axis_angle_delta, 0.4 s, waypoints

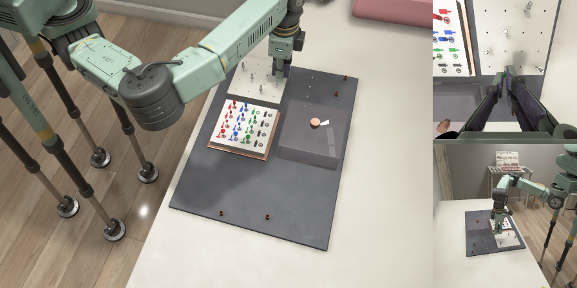R 675 177 859, 0 1 -100, -9 100 0, 5. Base. Camera 856 -525 1628, -27 48 -83, 92 40 -6

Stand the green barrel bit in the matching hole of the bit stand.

position: -1.0 -7.4 1.2; rotation: -0.35 0.94 -0.04 1.2; gripper: 0.0
base: 0.0 0.0 0.0
